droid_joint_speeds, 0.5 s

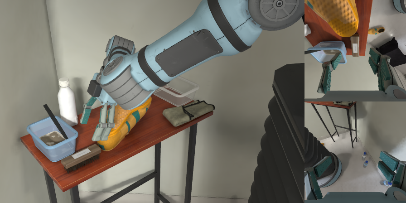R joints 28 31 31 81 -82 69, 420 -306 67, 26 73 -63, 93 -37 -4, 120. L joints 4 51 79 -151 96 -55, 262 574 117, -21 34 -92, -73 -68 -9, 77. Torso joints 413. Camera -495 345 660, 86 7 -51, 9 -100 0

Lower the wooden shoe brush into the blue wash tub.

[-0.07, 0.02, 0.16, 0.03, -0.01, 0.10, 0.00, -0.01, 0.04, 0.05, 0.04, 0.03, 0.02, 0.36, -0.083]
